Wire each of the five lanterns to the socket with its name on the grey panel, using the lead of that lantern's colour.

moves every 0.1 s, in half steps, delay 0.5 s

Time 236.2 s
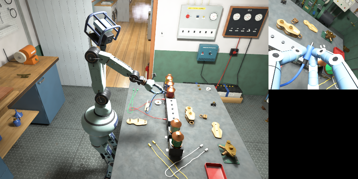C535 R555712542585551490493492401006t500477646i507501648m496502646e425637557

R505636488503504525500t500516493i474488481m521488483
R510634488504504522500t500518492i472487478m523486481
R513628489503502519500t500519491i471486477m524486480
R516606492501502511500
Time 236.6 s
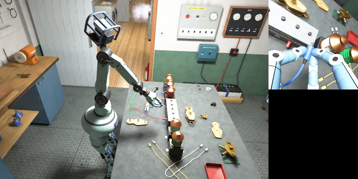C535 R555742537573568488490493401006t500477645i506501648m496502646e447637555

R518578496
R517552498
R515532499
R506514499t500513494i477490484m518489486
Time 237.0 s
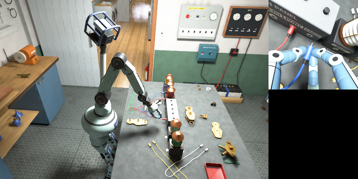C535 R557771535560579489488495401006t500477645i506501648m497502646e473645550

Rt500512495i478490485m518490487
R500498500
hold
hold
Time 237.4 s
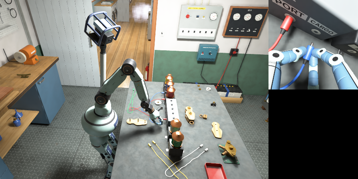C535 R561787534557581488487495401006t500477645i506501648m497502646e491656547

hold
R511500499t500513494i477490484m518489486
R520500499502502499500
R521500498m519489486
R520500499
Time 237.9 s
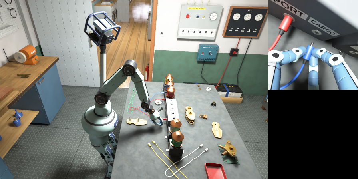C535 R561788534557581488488495401006t500477645i507501648m496502646e493657547

R515500499
R509500500
R508500498
R506500499
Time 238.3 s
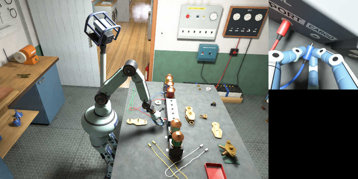C535 R564788534557581488487495401006t500477645i507501648m496502646e494658547

R504500500
Rt500515494i476489483m520488485
Rt500517493i473487480m522487482
Rt500519491i471486477m525486479
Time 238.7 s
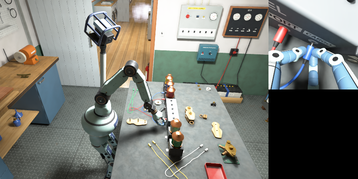C535 R567788533557581488487495401006t500477645i507501648m496502646e495659547

Rt500520491i470486476m526485478
hold
hold
R504500500
R508500498
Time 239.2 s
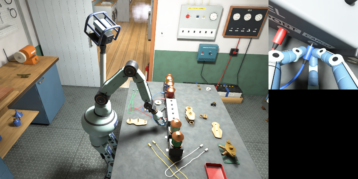C535 R567788533557581488487495401006t500477645i506501648m496502646e495659547

R511500499
R511500499
R511500499
R508500498
R506500499
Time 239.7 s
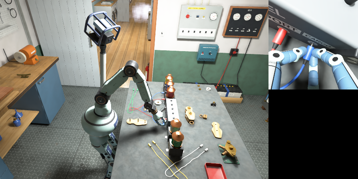C535 R568787533557581488487495401006t500478645i506501648m496502646e495659547

R502500499
R500500500
R499500498
hold
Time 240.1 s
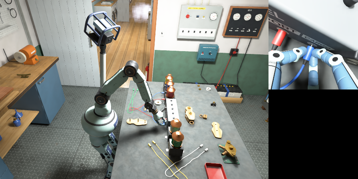C535 R568787533557581489487495401005t500478645i506501648m496502646e496659547

R500500500t500513494i476489483m520488485
Ri477489484m519489486
hold
Rt500495500i494499496m502498497
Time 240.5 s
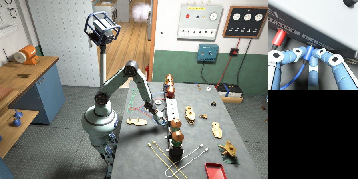C535 R568787533557581489487495401006t500478645i506501648m496502646e495659547

Rt500488499i505505500m494503500
hold
Rt500491500i504505500
Rt500500501i501502499
Rt500503501
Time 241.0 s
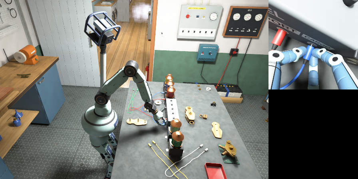C535 R568787533557581488487495401006t500477645i506501648m496502646e495659547

Rt500505501
Rt500503501
hold
hold
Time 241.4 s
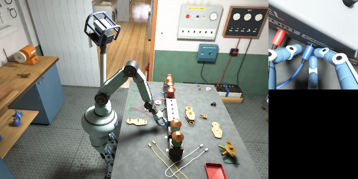C535 R568787533558581488487495401021t500466645i510505647m491505646e495659547

hold
R490502503502504499500
R483504506503508496500
R478504509503512496500
